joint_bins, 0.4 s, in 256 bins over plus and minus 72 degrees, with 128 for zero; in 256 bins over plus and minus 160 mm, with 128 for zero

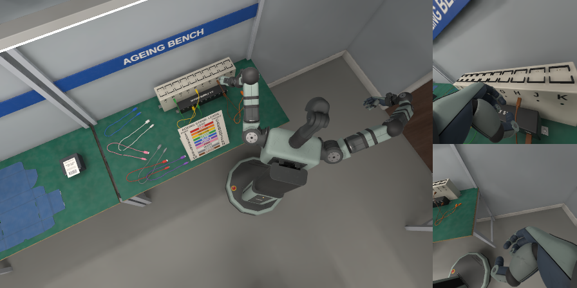R joints 140 49 -14 63 -35 -80 7, 447 -432 1146, -53 60 -60, 82 18 -54, 10, tips 14 23 91, 14 55 91, 6 37 62, -8 34 56. L joints 133 15 -6 111 34 12 76, 502 433 1016, 38 -1 -92, -5 -100 -1, 10, tips 15 -23 90, 14 -55 91, 5 -37 62, -9 -34 56. Torso joints 828. Base. Camera -414 322 2523, 30 4 -95, 22 -97 2

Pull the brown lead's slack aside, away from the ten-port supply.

128 128 129 128 128 128 128 32 128 128 128 128 128 128 128 128 128 128 128 128 142 144 110 141 80 151 57 32 128 128 128 128 128 128 128 128 128 128 128 128 127 128 128 128
